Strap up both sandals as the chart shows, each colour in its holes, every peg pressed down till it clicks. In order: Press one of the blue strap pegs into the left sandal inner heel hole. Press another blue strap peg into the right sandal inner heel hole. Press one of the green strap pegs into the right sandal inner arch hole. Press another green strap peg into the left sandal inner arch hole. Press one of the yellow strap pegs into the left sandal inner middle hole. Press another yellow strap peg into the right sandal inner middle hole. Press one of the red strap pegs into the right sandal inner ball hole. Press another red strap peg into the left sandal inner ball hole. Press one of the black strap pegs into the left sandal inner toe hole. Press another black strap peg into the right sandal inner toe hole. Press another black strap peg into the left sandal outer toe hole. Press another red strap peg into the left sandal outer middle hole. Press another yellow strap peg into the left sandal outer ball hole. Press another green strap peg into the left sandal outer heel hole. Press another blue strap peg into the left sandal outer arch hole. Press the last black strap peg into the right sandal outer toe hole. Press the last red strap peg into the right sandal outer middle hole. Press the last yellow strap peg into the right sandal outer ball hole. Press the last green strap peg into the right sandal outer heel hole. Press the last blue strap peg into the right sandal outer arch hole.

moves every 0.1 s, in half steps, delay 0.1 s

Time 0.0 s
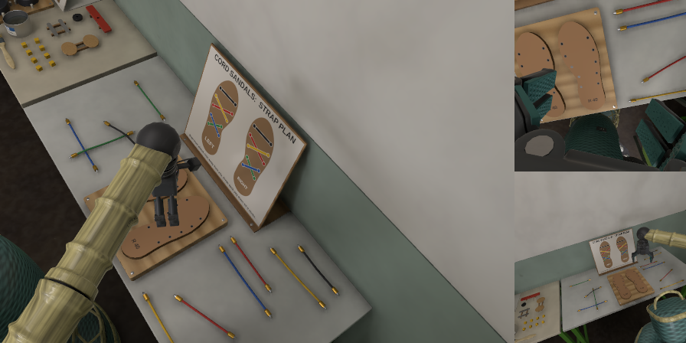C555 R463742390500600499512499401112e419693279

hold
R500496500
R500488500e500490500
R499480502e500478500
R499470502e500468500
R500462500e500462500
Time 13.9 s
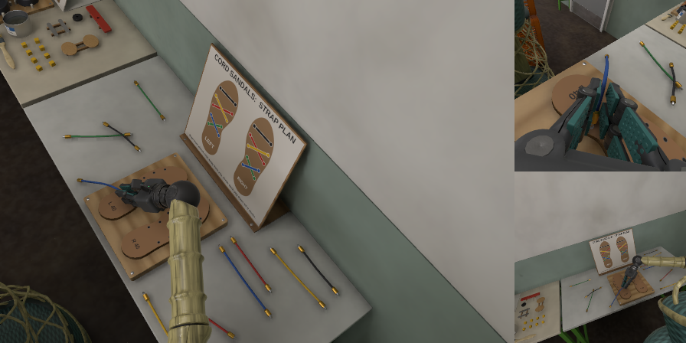C555 R427782419425556535542500591010e477754279

R506504497
R512504495499500502500
R515502495e499510495
R516502493
R516502493499500497500
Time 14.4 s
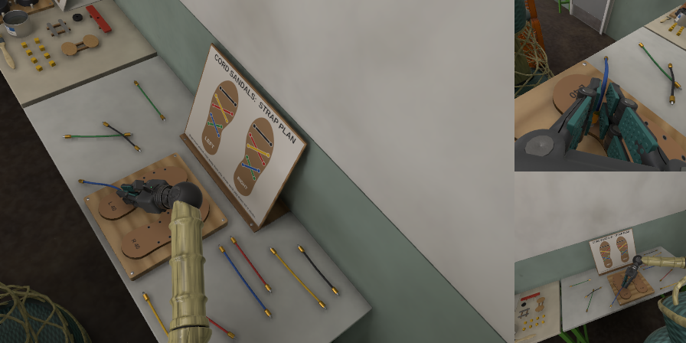C555 R428782418424555535542500591011e477756278

R513502494
R509502496
R508502498
hold
hold
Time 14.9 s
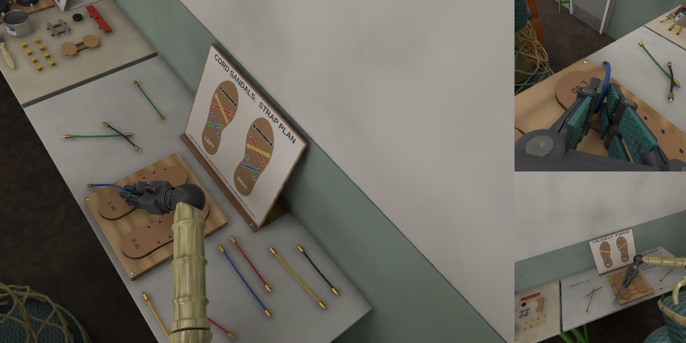C555 R430782417424555535541500591010e477756277

hold
R503506499
R500510500500500500500
R500512500
R500514500
R500518500
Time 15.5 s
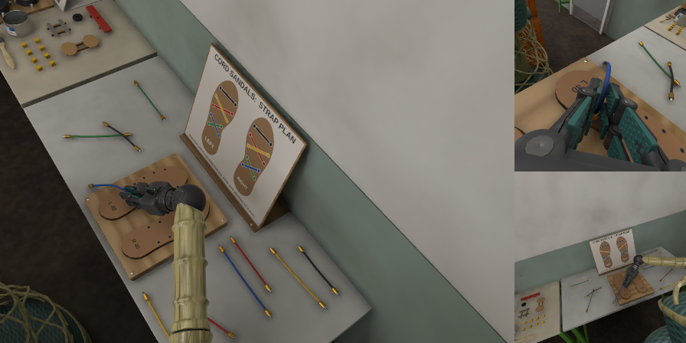C555 R430782417424554535541499591010e477757277

R500522500
R500518500
hold
R502514501
R502510501
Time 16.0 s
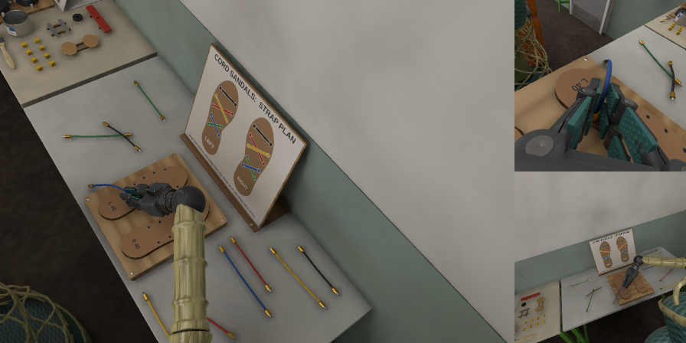C555 R430783417424554535541499591010e477757277

hold
R500508500
hold
hold
R500500500500500500500
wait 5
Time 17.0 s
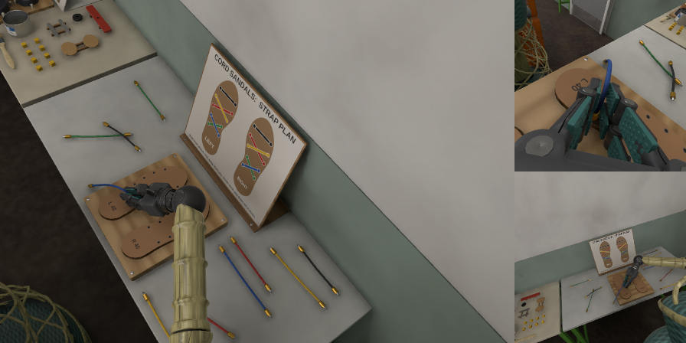C555 R430783417424554535541499591010e477757277

hold
hold
R500500500500500500514
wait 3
R500498500
R508494498498500499500
